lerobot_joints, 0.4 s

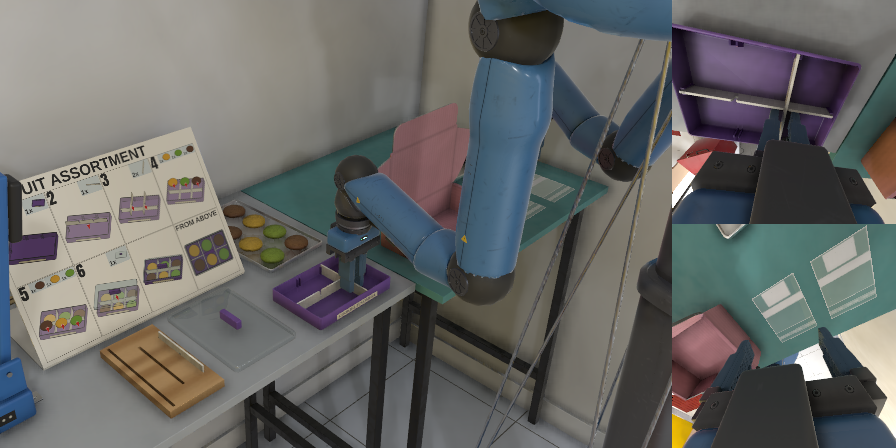R joints 3 21 92 0 -112 -3, 578 -239 127, 0 0 -100, 0 -100 0, 94. L joints 7 -5 107 0 -100 12, 425 256 25, 0 0 -100, 33 -94 0, 16. Torso joints 728. Base. Camera -625 843 849, 77 -40 -50, -45 -89 3
{"right_j1.pos": 2.8, "right_j2.pos": 21.5, "right_j3.pos": 92.0, "right_j4.pos": 0.1, "right_j5.pos": -112.3, "right_j6.pos": -2.8, "right_grip.pos": 100, "left_j1.pos": 7.2, "left_j2.pos": -5.1, "left_j3.pos": 106.7, "left_j4.pos": 0.3, "left_j5.pos": -100.2, "left_j6.pos": 12.0, "left_grip.pos": 17, "t1.pos": 727.9, "forward.pos": 0.0, "left.pos": 0.0, "turn_left.pos": 0.0}

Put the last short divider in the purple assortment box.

{"right_j1.pos": 2.9, "right_j2.pos": 21.5, "right_j3.pos": 92.1, "right_j4.pos": 0.1, "right_j5.pos": -112.3, "right_j6.pos": -2.8, "right_grip.pos": 100, "left_j1.pos": 8.1, "left_j2.pos": -4.8, "left_j3.pos": 109.9, "left_j4.pos": 0.4, "left_j5.pos": -103.6, "left_j6.pos": 11.2, "left_grip.pos": 17, "t1.pos": 727.9, "forward.pos": -0.1, "left.pos": -0.1, "turn_left.pos": 0.0}
